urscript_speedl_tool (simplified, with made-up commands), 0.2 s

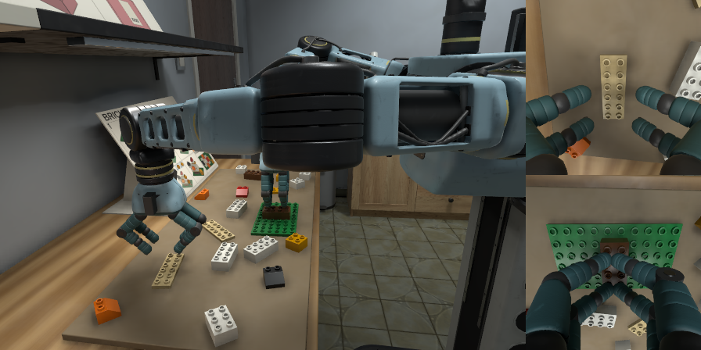R 19 300 690, 0 100 0, -14 0 -99, 0, tips 19 -9 130, 19 5 128, -19 7 129, -19 -7 129. L -182 304 502, 0 100 0, 100 0 -2, 38, tips 19 27 111, 19 -27 112, -19 -27 112, -19 27 112. Base. Camera 1157, -1 32 95, 100 4 0

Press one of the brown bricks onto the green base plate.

right: speedl(in_tool([0.002, -0.001, 0.006, 0.00, 0.00, 0.00]), a=5)
right: rq_move(255)
right: set_thumb([0.000, 0.001, -0.001])
right: set_index([0.000, 0.004, 0.002])
right: set_middle([0.000, 0.005, 0.003])
right: set_ring([0.000, -0.005, 0.003])
left: speedl(in_tool([0.000, 0.000, 0.000, 0.00, 0.00, 0.00]), a=5)
left: rq_move(169)
left: set_thumb([0.000, 0.000, 0.000])
left: set_index([0.000, 0.000, 0.000])
left: set_middle([0.000, 0.000, 0.000])
left: set_ring([0.000, 0.000, 0.000])
set_base([0.000, 0.000, 0.00])
